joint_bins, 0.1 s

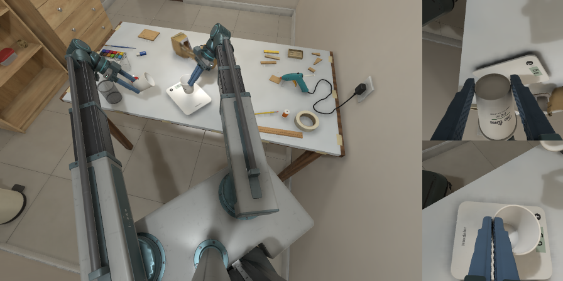R joints 26 104 101 38 -105 64, 599 -285 139, 2 65 -76, 100 6 8, 3. L joints -8 161 188 38 -107 -98, 704 -61 142, -37 -55 -75, 90 -42 -14, 48. Torso joints 582. Camera 16 -34 763, 39 -24 -89, -53 -85 0

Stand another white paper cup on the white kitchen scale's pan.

128 128 128 128 128 128 0 127 127 127 125 130 128 152 120
